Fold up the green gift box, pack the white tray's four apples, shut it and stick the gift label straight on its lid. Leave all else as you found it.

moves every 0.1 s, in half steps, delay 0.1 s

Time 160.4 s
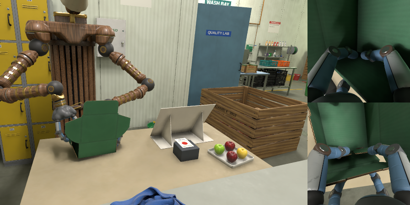C517 R389636521532594488470498405070t500454679i545499678m504544679r454500679e268590553 L447662544526573436407537505009t500521672i520503673m496493676r485502672e493590668

R445438483522492496500 Lt500496498i487491492m505525481r515498491
R439440478522492498500m497502500 Lt500495498i485491491m505526480r517498490
R438446474520492498500 Lt500494497i484491490m505528478r518498488
R437454470518492497500
R434464465518494497500e472474496
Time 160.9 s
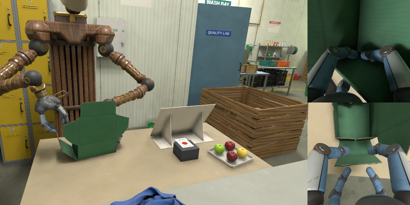C517 R374620516535593508477517404071t500454679i545499678m500545678r454500679e258582552 L447662544526573437408538505009t500521673i520504673m497493676r486502672e493589668

R437474464514496498500e476476495 Li483490490
R463486480508498500500e489486497
R488496495
hold
hold
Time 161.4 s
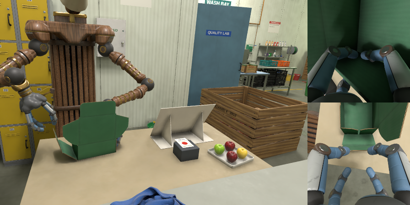C517 R363615510536592517480526405071t500454679i545499678m500545678r454500679e252578552 L447662544526573437408538505009t500521673i520504673m497493676r486502672e493589668

hold
hold
R498498501
hold
R499500502 Lm506528478
hold
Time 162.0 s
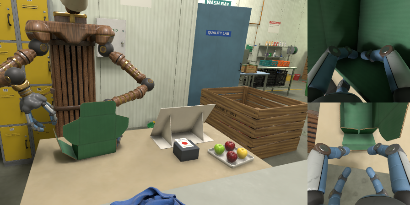C517 R363615510536592517480526405071t500454679i545499678m500545678r454500679e252578552 L447662544526573437408538505009t500521673i520504673m497493676r486502672e493589668

hold
Li483489490
R490510495502498499500 L501500502500500500500t499498499i488489493m506524482r514498492
R473532479504498499500 Lt499501501i491489495m506521485r511498494
R466548470506500498500 L500500500499500498500t499503502i494489497m506519487r508498496
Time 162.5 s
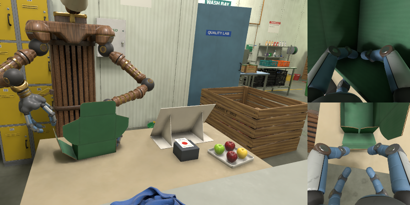C517 R361617509536591519481527405071t500454679i545499678m500545678r454500679e252578552 L447662544526573437408538505009t500522673i520504673m497493676r486502672e493589668

R470554475504500499500 L500502500501500498500t499503502i495489497m506517488r506498497
R482556487502500501500 L500502500501500498500t499503501i496489497m506516489r505498497
R497554497e508516506 L500500500501500498500t499502501i497489498m505515490r504498498
R507552502500500500500e510516505 Lt499502501m504514491r503498499
R508552506e510520507 Lt500499499i496497498m502511493
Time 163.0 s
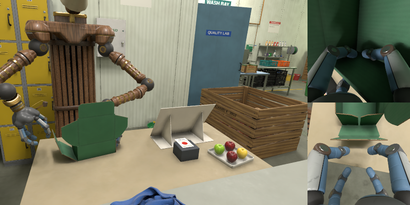C517 R357633504536591522482530406071t500454679i545499678m500545678r454500679e252584556 L447662544528573438409540506014t500526675i523503674m499493676r486502673e492589666

R506538507 L501500502t500499499r502498499
R501516504 Li496497499m501511494
Li496496499
Lm502510494
hold
R511508509503500495500 Lt500501500
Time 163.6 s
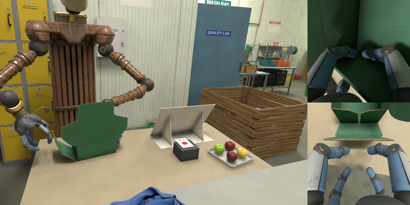C517 R357640505537590522482530406071t500454679i545499678m500545678r454500679e253587557 L447662544528573438409540506014t500526675i523504674m498493676r485502673e492589666

R529526521508502485500 Li496495498
R545522533510502485500
R557496538 Lt500499500i496496499r502498499
R562480540499500498500e526500490
R564478540e527496486
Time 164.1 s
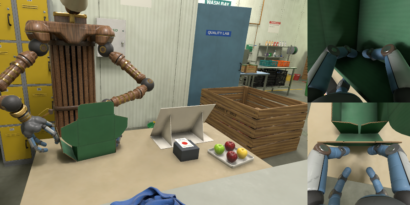C517 R367643511544586527484537408071t500454679i545500678m500545678r454500679e257593560 L447662544528573438409540506014t500527675i523504674m498493676r485502673e492589666

R561482538e532500487
R559490537e535504490
R556498534497500503500e536498487
R551504533493500510500e541490477
R544512529e535498485
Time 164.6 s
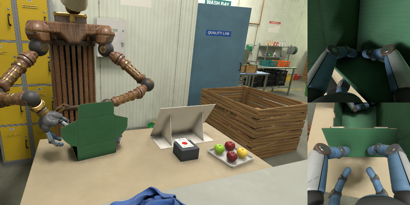C517 R383640521543587525483535408071t500455679i545500678m500545678r454500679e265593557 L447662544528573438409540506014t500526675i523504674m499493676r485502673e492589666

R531522520504500491500e520522511
R521524515508500485500i501500500
R514520513504500493500i502500501
R514518511496500507500
R511518509489500520500i501501501
